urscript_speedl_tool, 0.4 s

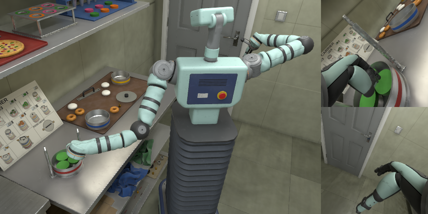R 606 715 1656, -28 94 19, 56 0 83, 81, tips 13 -10 103, 18 89 104, 3 90 105. L -397 960 923, -13 98 16, 62 21 -76, 0, tips 17 -38 67, 14 -40 105, 5 -37 62. Base. Camera 1884, 2 57 82, 100 -4 0

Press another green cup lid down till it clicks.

speedl(in_tool([0.000, 0.000, 0.000, 0.00, 0.00, 0.00]), a=5) # right
rq_move(0) # right
set_thumb([0.000, 0.000, 0.000]) # right
set_index([0.000, 0.000, 0.000]) # right
set_middle([0.000, 0.000, 0.000]) # right
speedl(in_tool([0.002, -0.003, -0.011, 0.00, 0.00, -0.02]), a=5) # left
rq_move(255) # left
set_thumb([0.000, 0.000, 0.000]) # left
set_index([0.000, 0.000, 0.000]) # left
set_middle([0.000, 0.000, 0.000]) # left
set_base([0.000, 0.000, 0.000])
